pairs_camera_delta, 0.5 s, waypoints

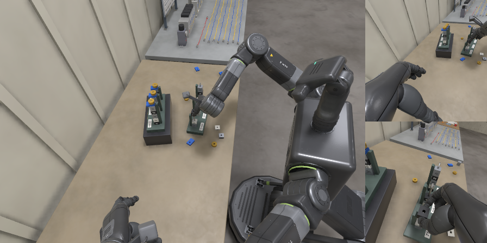R 56 -45 990, -33 51 79, 26 -76 60, 8, tips 15 32 124, 15 65 125, 7 45 63, -10 42 56, -22 41 51. L -92 238 509, 41 36 84, 59 59 -55, 96, tips 15 12 123, 21 -106 124, 4 -106 125, -13 -107 122, -28 -104 102. Base. Camera 871, -8 -63 -77

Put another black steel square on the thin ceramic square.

R: position x=+2 y=+16 z=+20 grip=-8 thumb thumb_x=+1 thumb_y=+14 thumb_z=-4 index index_x=+2 index_y=-13 index_z=-4 middle middle_x=+0 middle_y=+0 middle_z=+0 ring ring_x=+0 ring_y=-1 ring_z=+0 little little_x=+1 little_y=-1 little_z=+1 | L: position x=+0 y=+0 z=+0 | base forward=+0 left=+0 turn_left=+0.0
